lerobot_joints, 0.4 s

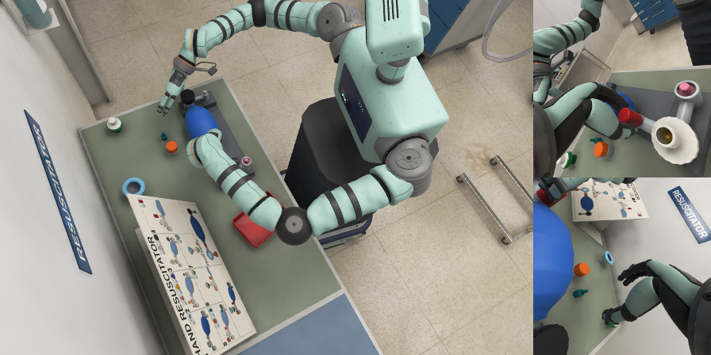R joints 40 55 -22 104 79 -60 -4, 584 -224 137, 43 2 -90, 56 78 28, 57, tips 12 5 104, 20 74 105, 5 74 105. L joints 81 28 -65 77 127 -79 -29, 478 -58 102, 0 0 -100, 34 94 1, 31, tips 13 -18 104, 20 -61 105, 5 -61 105. Torso joints 235. Base. Camera 576 465 1156, -19 -34 -92, -95 30 8
{"right_j1.pos": 40.3, "right_j2.pos": 55.4, "right_j3.pos": -22.0, "right_j4.pos": 104.4, "right_j5.pos": 79.1, "right_j6.pos": -59.9, "right_j7.pos": -4.0, "right_grip.pos": 70, "right_thumb_x.pos": 12.2, "right_thumb_y.pos": 4.7, "right_thumb_z.pos": 104.1, "right_index_x.pos": 20.4, "right_index_y.pos": 73.8, "right_index_z.pos": 105.5, "right_middle_x.pos": 5.4, "right_middle_y.pos": 73.9, "right_middle_z.pos": 105.1, "left_j1.pos": 81.3, "left_j2.pos": 27.7, "left_j3.pos": -64.8, "left_j4.pos": 77.1, "left_j5.pos": 127.1, "left_j6.pos": -79.3, "left_j7.pos": -29.3, "left_grip.pos": 38, "left_thumb_x.pos": 13.2, "left_thumb_y.pos": -17.6, "left_thumb_z.pos": 104.3, "left_index_x.pos": 19.8, "left_index_y.pos": -61.1, "left_index_z.pos": 105.1, "left_middle_x.pos": 5.0, "left_middle_y.pos": -61.1, "left_middle_z.pos": 105.1, "t1.pos": 235.4, "forward.pos": 0.0, "left.pos": 0.0, "turn_left.pos": 0.0}

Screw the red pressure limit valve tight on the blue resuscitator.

{"right_j1.pos": 40.3, "right_j2.pos": 55.3, "right_j3.pos": -22.0, "right_j4.pos": 104.3, "right_j5.pos": 79.2, "right_j6.pos": -59.8, "right_j7.pos": -4.2, "right_grip.pos": 71, "right_thumb_x.pos": 12.4, "right_thumb_y.pos": 4.4, "right_thumb_z.pos": 104.1, "right_index_x.pos": 20.4, "right_index_y.pos": 74.0, "right_index_z.pos": 105.5, "right_middle_x.pos": 5.4, "right_middle_y.pos": 74.0, "right_middle_z.pos": 105.1, "left_j1.pos": 85.8, "left_j2.pos": 36.5, "left_j3.pos": -76.2, "left_j4.pos": 99.0, "left_j5.pos": 86.1, "left_j6.pos": -58.3, "left_j7.pos": 37.6, "left_grip.pos": 39, "left_thumb_x.pos": 12.9, "left_thumb_y.pos": -17.1, "left_thumb_z.pos": 104.2, "left_index_x.pos": 19.8, "left_index_y.pos": -61.0, "left_index_z.pos": 105.1, "left_middle_x.pos": 4.6, "left_middle_y.pos": -61.3, "left_middle_z.pos": 105.1, "t1.pos": 235.4, "forward.pos": 0.0, "left.pos": 0.0, "turn_left.pos": 0.0}
